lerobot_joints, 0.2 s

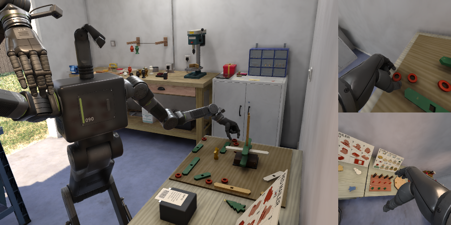R joints 123 45 -66 86 -95 111 -141, 438 -261 603, 0 0 -100, 100 0 0, 96, tips 15 -12 123, 21 106 124, 4 106 125, -13 107 122, -28 104 102. L joints -14 39 79 57 52 -58 -2, 138 819 37, 48 -13 -87, -25 -97 0, 24, tips 15 -20 124, 15 -74 125, 6 -43 74, -10 -41 65, -21 -39 59. Torso joints 356. Base. Camera 1117 -381 739, -77 55 -33, 60 80 -4
{"right_j1.pos": 122.8, "right_j2.pos": 45.3, "right_j3.pos": -65.7, "right_j4.pos": 86.2, "right_j5.pos": -94.7, "right_j6.pos": 110.8, "right_j7.pos": -140.6, "right_grip.pos": 100, "right_thumb_x.pos": 14.9, "right_thumb_y.pos": -12.0, "right_thumb_z.pos": 123.1, "right_index_x.pos": 21.1, "right_index_y.pos": 105.6, "right_index_z.pos": 124.2, "right_middle_x.pos": 3.9, "right_middle_y.pos": 106.3, "right_middle_z.pos": 125.3, "right_ring_x.pos": -12.5, "right_ring_y.pos": 106.7, "right_ring_z.pos": 121.6, "right_little_x.pos": -28.2, "right_little_y.pos": 104.3, "right_little_z.pos": 102.2, "left_j1.pos": -13.6, "left_j2.pos": 39.2, "left_j3.pos": 78.6, "left_j4.pos": 57.2, "left_j5.pos": 51.7, "left_j6.pos": -57.8, "left_j7.pos": -1.5, "left_grip.pos": 25, "left_thumb_x.pos": 14.8, "left_thumb_y.pos": -19.7, "left_thumb_z.pos": 124.4, "left_index_x.pos": 15.1, "left_index_y.pos": -73.8, "left_index_z.pos": 125.2, "left_middle_x.pos": 6.2, "left_middle_y.pos": -43.4, "left_middle_z.pos": 74.0, "left_ring_x.pos": -9.9, "left_ring_y.pos": -40.7, "left_ring_z.pos": 65.4, "left_little_x.pos": -21.4, "left_little_y.pos": -39.2, "left_little_z.pos": 59.2, "t1.pos": 355.8, "forward.pos": 0.0, "left.pos": 0.0, "turn_left.pos": 0.0}

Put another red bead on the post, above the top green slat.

{"right_j1.pos": 122.8, "right_j2.pos": 45.3, "right_j3.pos": -65.7, "right_j4.pos": 86.2, "right_j5.pos": -94.7, "right_j6.pos": 110.8, "right_j7.pos": -140.6, "right_grip.pos": 100, "right_thumb_x.pos": 14.9, "right_thumb_y.pos": -12.0, "right_thumb_z.pos": 123.1, "right_index_x.pos": 21.1, "right_index_y.pos": 105.6, "right_index_z.pos": 124.3, "right_middle_x.pos": 3.9, "right_middle_y.pos": 106.3, "right_middle_z.pos": 125.3, "right_ring_x.pos": -12.6, "right_ring_y.pos": 106.7, "right_ring_z.pos": 121.6, "right_little_x.pos": -28.2, "right_little_y.pos": 104.3, "right_little_z.pos": 102.2, "left_j1.pos": -13.0, "left_j2.pos": 39.0, "left_j3.pos": 78.3, "left_j4.pos": 55.4, "left_j5.pos": 52.1, "left_j6.pos": -56.4, "left_j7.pos": -3.2, "left_grip.pos": 19, "left_thumb_x.pos": 14.8, "left_thumb_y.pos": -22.9, "left_thumb_z.pos": 124.4, "left_index_x.pos": 15.0, "left_index_y.pos": -68.8, "left_index_z.pos": 125.2, "left_middle_x.pos": 6.2, "left_middle_y.pos": -43.5, "left_middle_z.pos": 73.7, "left_ring_x.pos": -9.9, "left_ring_y.pos": -40.7, "left_ring_z.pos": 64.8, "left_little_x.pos": -21.2, "left_little_y.pos": -39.2, "left_little_z.pos": 58.9, "t1.pos": 355.8, "forward.pos": 0.0, "left.pos": 0.0, "turn_left.pos": 0.0}
